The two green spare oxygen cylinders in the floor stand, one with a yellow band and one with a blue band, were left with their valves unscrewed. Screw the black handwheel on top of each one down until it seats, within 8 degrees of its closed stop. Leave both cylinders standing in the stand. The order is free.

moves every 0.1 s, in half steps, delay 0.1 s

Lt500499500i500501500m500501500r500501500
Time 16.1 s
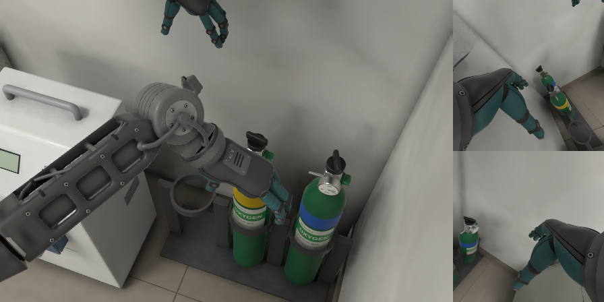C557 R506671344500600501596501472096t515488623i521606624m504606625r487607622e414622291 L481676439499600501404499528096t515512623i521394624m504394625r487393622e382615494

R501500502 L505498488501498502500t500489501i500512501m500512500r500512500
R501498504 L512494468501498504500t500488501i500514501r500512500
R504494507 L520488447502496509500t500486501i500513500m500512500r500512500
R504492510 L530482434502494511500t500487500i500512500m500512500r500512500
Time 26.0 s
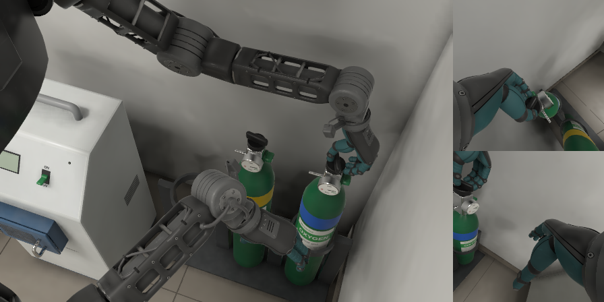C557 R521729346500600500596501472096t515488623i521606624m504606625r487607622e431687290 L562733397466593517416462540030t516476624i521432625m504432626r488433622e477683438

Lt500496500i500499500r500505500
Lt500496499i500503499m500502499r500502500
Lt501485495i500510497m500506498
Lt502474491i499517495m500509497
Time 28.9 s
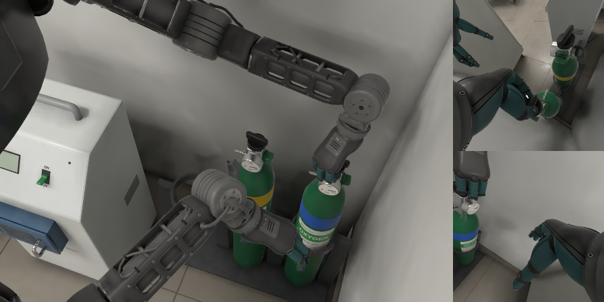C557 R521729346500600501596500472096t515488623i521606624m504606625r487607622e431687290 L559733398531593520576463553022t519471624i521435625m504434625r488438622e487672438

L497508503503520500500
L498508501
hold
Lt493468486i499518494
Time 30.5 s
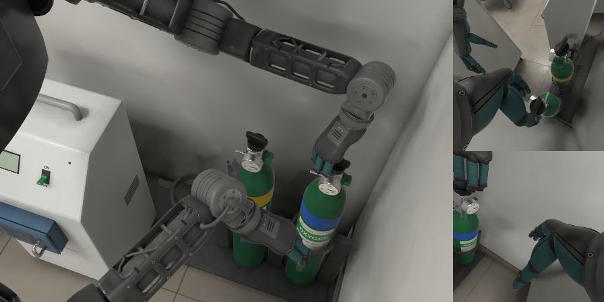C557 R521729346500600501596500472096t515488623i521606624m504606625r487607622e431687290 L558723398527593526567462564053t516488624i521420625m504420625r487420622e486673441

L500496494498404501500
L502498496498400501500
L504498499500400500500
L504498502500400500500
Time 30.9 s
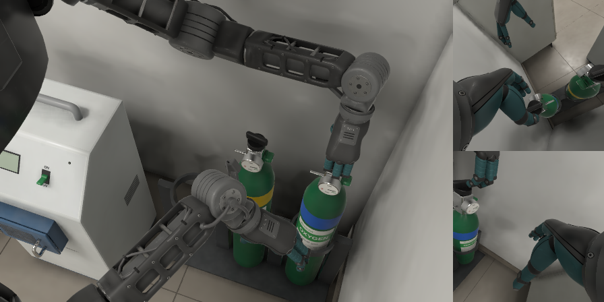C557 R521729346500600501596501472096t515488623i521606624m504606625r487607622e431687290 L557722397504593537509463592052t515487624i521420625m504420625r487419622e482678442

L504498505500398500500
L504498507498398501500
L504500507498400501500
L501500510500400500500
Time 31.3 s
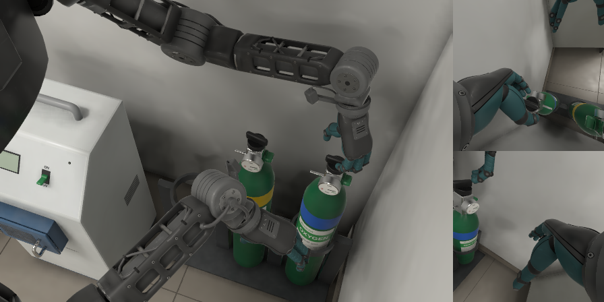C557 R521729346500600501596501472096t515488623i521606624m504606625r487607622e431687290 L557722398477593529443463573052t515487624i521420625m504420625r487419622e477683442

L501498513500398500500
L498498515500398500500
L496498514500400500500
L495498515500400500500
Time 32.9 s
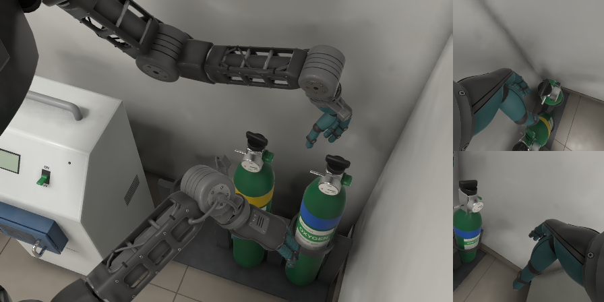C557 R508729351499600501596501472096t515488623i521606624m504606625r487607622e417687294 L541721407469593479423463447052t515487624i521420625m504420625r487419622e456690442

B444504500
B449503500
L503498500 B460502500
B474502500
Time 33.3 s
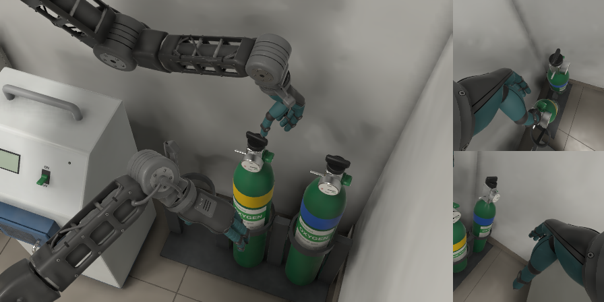C557 R488730358499600501596501472096t515488623i521606624m504606625r487607622e396687302 L521722415469593479424463447052t515487624i521420625m504420625r487419622e435690450

B489501500
L511496498500500500500
hold
hold
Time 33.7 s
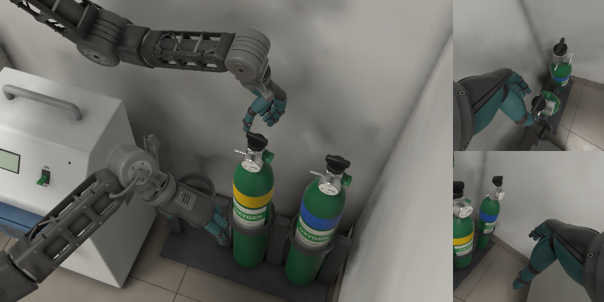C557 R484729359500600500596500472096t515488623i521606624m504606625r487607622e394687303 L518721416470593479423463447052t515487624i521420625m504420625r487419622e433690451

hold
hold
hold
L500498500
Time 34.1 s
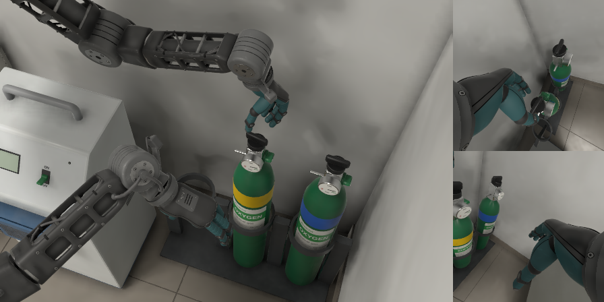C557 R484729359500600501596501472096t515488623i521606624m504606625r487607622e394687303 L518721416469593479424463447052t515487624i521420625m504420625r487419622e433690451

hold
hold
L502530499t500495500i500505501m500504501r500505500
L504558499
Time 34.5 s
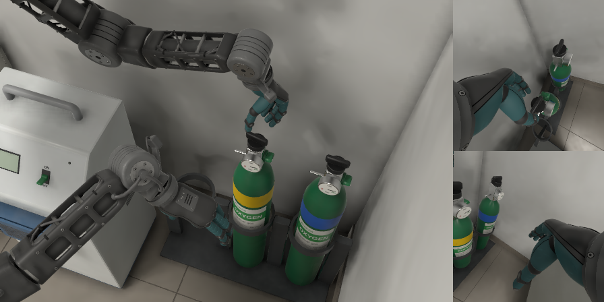C557 R484729359500600501596501472096t515488623i521606624m504606625r487607622e394687303 L518722416470593479423463447052t515487624i521420625m504420625r487420622e432690451

L502558499t500495500i500505500m500505500r500505500
L500542500t500496500i500506500m500506500r500506500
L500524500t500496500i500506500m500506500r500506500
L500510500t500496500i500506500m500505500r500506500
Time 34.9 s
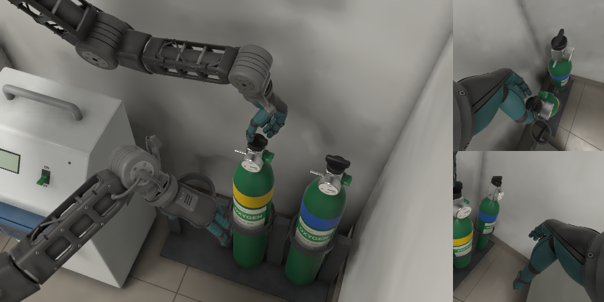C557 R484729359500600500596501472096t515488623i521606624m504606625r487607622e394687303 L518733416469593479424462447038t515480625i521428626m504427626r488427622e431691450

Lt500495500i500507500m500506500r500506500
Lt500495500i500502500m500506500r500506500
Lt500495500m500506500r500506500
Lt500499499i500503499m500501499r500506500
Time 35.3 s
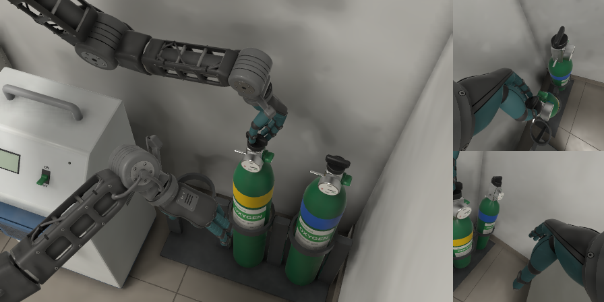C557 R484729359500600501596500472096t515488623i521606624m504606625r487607622e394687303 L518733416469593479424463447029t515476625i521432626m504433626r488435622e431691450

Lt501487497i500512497m500505498
Lt502474491i499519494m500509496
Lt504465486i499523492m500512495
Lt503466486m501512495
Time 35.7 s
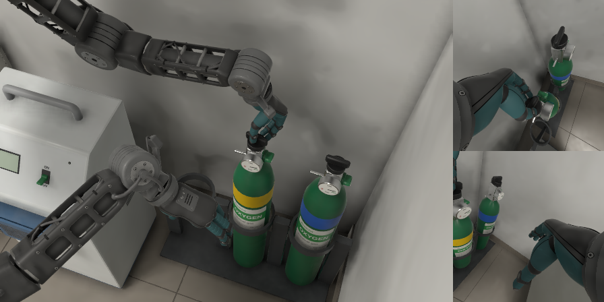C557 R484729359500600501596501472096t515488623i521606624m504606625r487607622e394687303 L518733416470593479423463447024t516473624i521434626m504433625r488440622e431691450

Li499523492m501513495
Lt502470489i498521493
Lt502469487i498522492
Lt503467486i498523492
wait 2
L499502498498518501500
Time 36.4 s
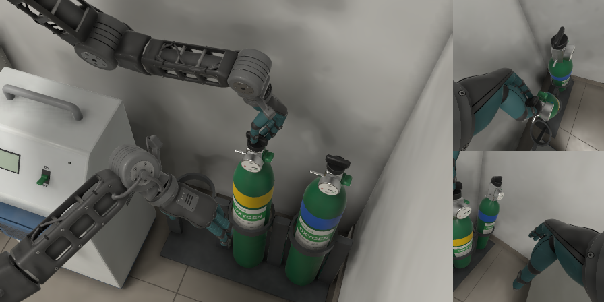C557 R484729359500600500596500472096t515488623i521606624m504606625r487607622e394687303 L518733416470593479423464447024t516472624i520434626m503433625r488440622e430691450

L500504497500538503500
L499506493500556503500
L499508490498568501500t499467486
L497508487498576501500
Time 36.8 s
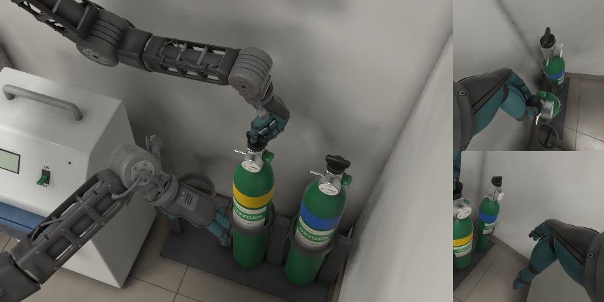C557 R484729359500600501596500472096t515488623i521606624m504606625r487607622e394687303 L519734415465593490411464473023t519472624i519434626m503434625r488440622e432690454

L495508486500578503500
L494508487498576504500
L491508489498576504500t497467486
L489508491500578503500
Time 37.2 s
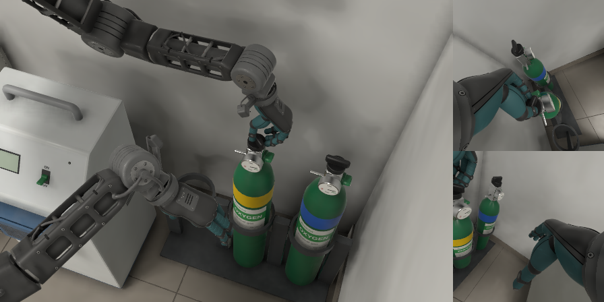C557 R484729359500600501596500472096t515488623i521606624m504606625r487607622e394687303 L518734414466593513412463531023t518472624i519434626m503435625r488440622e435688458

L488508489500578503500
L488508492500576503500
L486508493500576503500t496467486i501522492
L486508496500578503500
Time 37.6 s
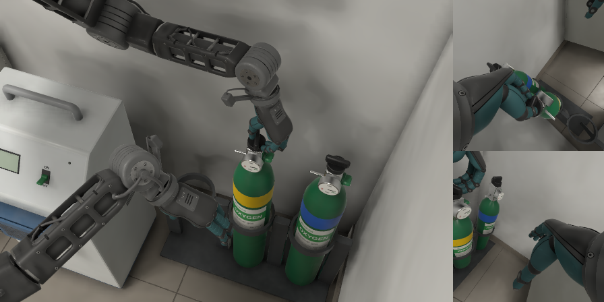C557 R484729359500600501596500472096t515488623i521606624m504606625r487607622e394687303 L518734413476593528437463569023t518472624i519435626m503435625r488440622e437685461

L485508498501578504500
L486508499503576503500
L486508502503576503500
L487508503501578502500
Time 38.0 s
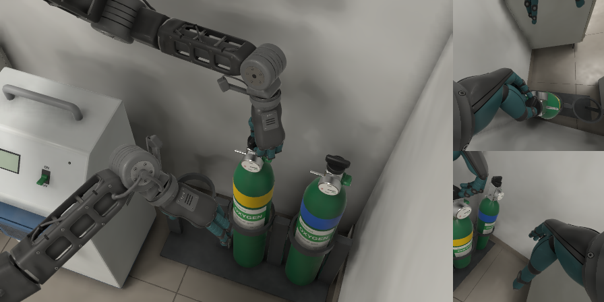C557 R484729359500600500596500472096t515488623i521606624m504606625r487607622e394687303 L516734412497593537490463592023t516473624i521436625m503435625r488440622e441682461

L488508505503578503500
L488508505504576502500t496466486i499520493
L490508506503576500500
L491508508503578500500
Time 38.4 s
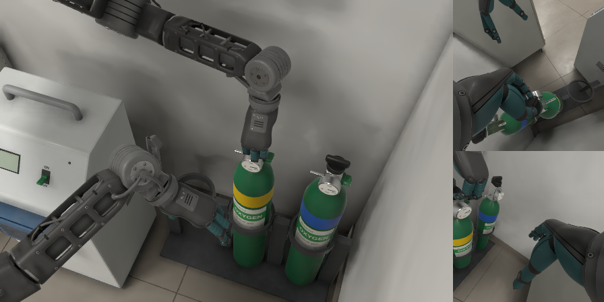C557 R484729359500600500596500472096t515488623i521606624m504606625r487607622e394687303 L515734413515593534535463586023t516473624i521436625m503435625r488440622e443679462

L491508508504576502500
L494508508504566502500
L495508507503554500500
L497508505504542499500
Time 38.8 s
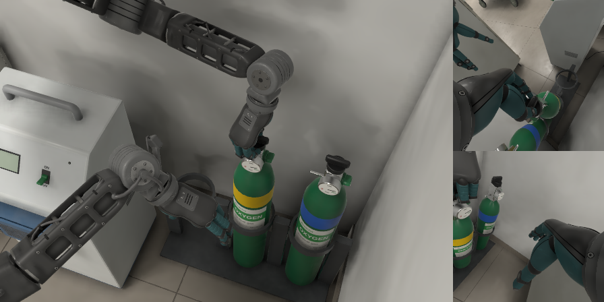C557 R484729359500600500596500472096t515488623i521606624m504606625r487607622e394687303 L514733414529593522573464558023t516473624i522436625m503435625r488440622e446676462

L497508503504532499500
L497508503503518500500
hold
L497508500
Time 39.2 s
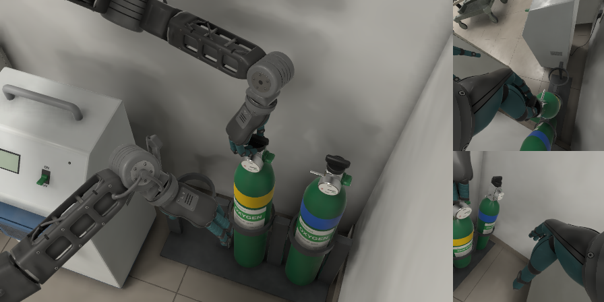C557 R484729359500600501596500472096t515488623i521606624m504606625r487607622e394687303 L514733415533593516582463544022t516473624i521437625m503435625r488440622e446675462

hold
Lt497474490i499514495m501508497
L496506498t498491498i500505499m501503499
L496504498t500501500i500499500m500499500r500499500
L497500500502502499500t500503500i500497500m500496500r500496500
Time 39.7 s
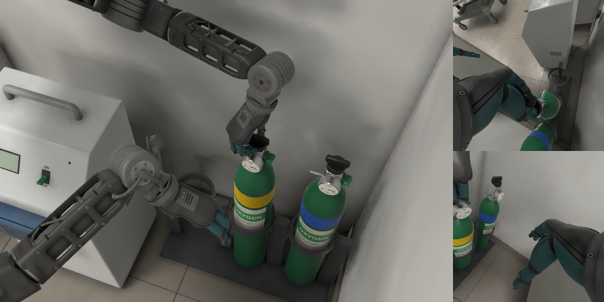C557 R484729359500600501596501472096t515488623i521606624m504606625r487607622e394687303 L514734415533593517582463543026t516476624i521436625m503434625r488439622e446675462

L499494498502502499500t500504499i500494500m499494500r500494500
L499480498t499514500i500482500m500484501r500480500
L500466497t499522499i500479500m500482500r500481500
L499454498t499516500m501486500
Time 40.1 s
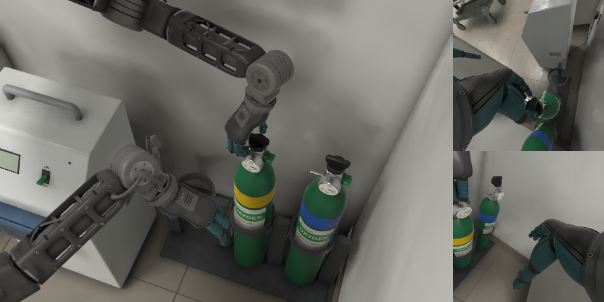C557 R484729359500600500596501472096t515488623i521606624m504606625r487607622e394687303 L513730414533593517582463543055t515489624i521420626m503419625r487422622e447674463

L495446494t500506500r500490499
L488438484t500499500
L482436473t500497500
L473442463t500498500e511484501
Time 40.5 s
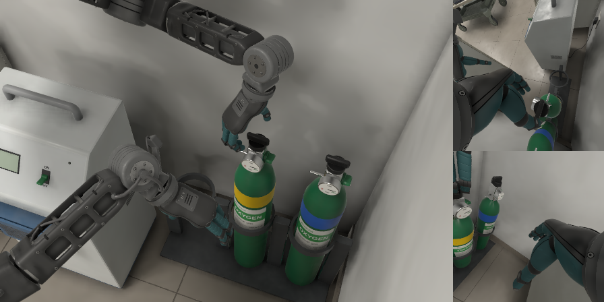C557 R484729359500600501596501472096t515488623i521606624m504606625r487607622e394687303 L511717411534593517582462543067t515495624i521413625m504413625r487412621e448673463

L466452455e515476505
L467466457e515476502
L471480461e513482499
L479492473e508488501
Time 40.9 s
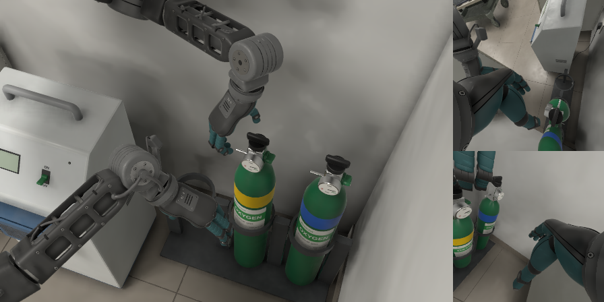C557 R484729359500600500596501472096t515488623i521606624m504606625r487607622e394687303 L504709402534592517582462542066t515494624i521413625m504413625r487412621e451668464

L490498485e506492500
L495500494e503496500
L499500498e503498500
hold
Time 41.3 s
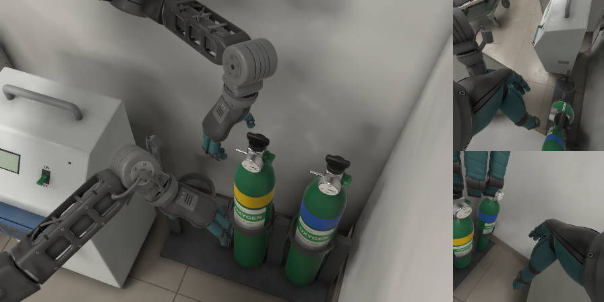C557 R484729359500600500596501472096t515488623i521606624m504606625r487607622e394687303 L503708400534593517582462543066t515494624i521413625m504413625r487412621e452667464

hold
hold
hold
hold
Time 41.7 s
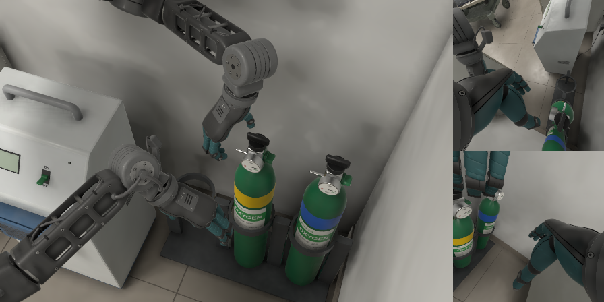C557 R484729359500600500596501472096t515488623i521606624m504606625r487607622e394687303 L503708400533593517582462543066t515494624i521413625m504413625r487412621e452667464

hold
hold
hold
hold
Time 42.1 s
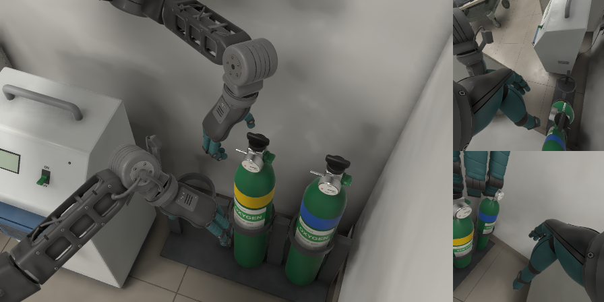C557 R484729359500600500596501472096t515488623i521606624m504606625r487607622e394687303 L503708400533593517582462543066t515494624i521413625m504413625r487412621e452667464

done
